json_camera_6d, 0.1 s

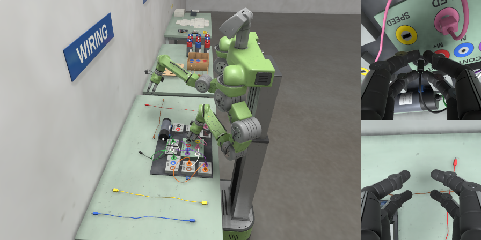R -212 -212 1815, -41 72 56, 8 -59 81, 30, tips 18 -23 147, 18 23 146, -18 23 147, -18 -23 147. L 72 119 1637, -27 68 69, -46 53 -71, 3, tips 18 10 146, 18 -9 145, -18 -11 146, -18 10 146. Base. Camera 1925, 0 -81 -59
{"right": {"position": [-0.212, -0.212, 1.815], "rotation": [-0.909, -0.374, -0.182, 0.080, -0.587, 0.806], "gripper": 0.030, "thumb": [0.018, -0.023, 0.147], "index": [0.018, 0.023, 0.146], "middle": [-0.018, 0.023, 0.147], "ring": [-0.018, -0.023, 0.147]}, "left": {"position": [0.072, 0.119, 1.637], "rotation": [0.845, 0.508, -0.166, -0.461, 0.535, -0.708], "gripper": 0.003, "thumb": [0.018, 0.010, 0.146], "index": [0.018, -0.009, 0.145], "middle": [-0.018, -0.011, 0.146], "ring": [-0.018, 0.010, 0.146]}, "base": [0.000, 0.000, 0.000]}

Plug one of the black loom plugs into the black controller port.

{"right": {"position": [-0.212, -0.212, 1.815], "rotation": [-0.909, -0.374, -0.182, 0.080, -0.587, 0.805], "gripper": 0.030, "thumb": [0.018, -0.023, 0.147], "index": [0.018, 0.023, 0.146], "middle": [-0.018, 0.023, 0.147], "ring": [-0.018, -0.023, 0.146]}, "left": {"position": [0.073, 0.112, 1.631], "rotation": [0.845, 0.507, -0.166, -0.460, 0.534, -0.709], "gripper": 0.013, "thumb": [0.018, 0.015, 0.147], "index": [0.018, -0.015, 0.147], "middle": [-0.018, -0.016, 0.147], "ring": [-0.018, 0.015, 0.147]}, "base": [0.000, 0.000, 0.000]}
